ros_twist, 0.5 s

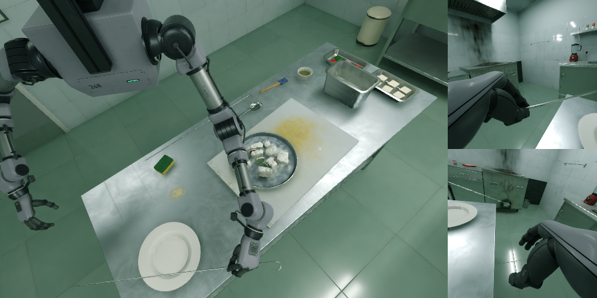R 319 -451 176, 0 37 -93, 100 0 0, 59, tips 15 10 124, 24 84 126, 5 84 125, -14 84 122, -36 84 110. L 587 276 164, 28 -59 -76, -94 0 -34, 0, tips 15 -40 124, 21 -50 125, 5 -47 124, -12 -43 56, -28 -41 51. Base. Camera 687 340 1061, -55 -4 -83, 9 99 -11

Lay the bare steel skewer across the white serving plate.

right_twist: {linear: {x: 0.000, y: 0.000, z: 0.000}, angular: {x: 0.00, y: 0.00, z: 0.00}}
right_gripper: {position: 0.059}
right_thumb: {thumb_x: 0.000, thumb_y: 0.000, thumb_z: 0.000}
right_index: {index_x: 0.000, index_y: 0.000, index_z: 0.000}
right_middle: {middle_x: 0.000, middle_y: 0.000, middle_z: 0.000}
right_ring: {ring_x: 0.000, ring_y: 0.000, ring_z: 0.000}
right_little: {little_x: 0.000, little_y: 0.000, little_z: 0.000}
left_twist: {linear: {x: 0.000, y: 0.000, z: 0.000}, angular: {x: 0.00, y: 0.00, z: 0.00}}
left_gripper: {position: 0.000}
left_thumb: {thumb_x: 0.000, thumb_y: 0.000, thumb_z: 0.000}
left_index: {index_x: 0.000, index_y: 0.000, index_z: 0.000}
left_middle: {middle_x: 0.000, middle_y: 0.000, middle_z: 0.000}
left_ring: {ring_x: 0.000, ring_y: 0.000, ring_z: 0.000}
left_little: {little_x: 0.000, little_y: 0.000, little_z: 0.000}
cmd_vel: {linear: {x: 0.006, y: -0.017}, angular: {z: -0.014}}
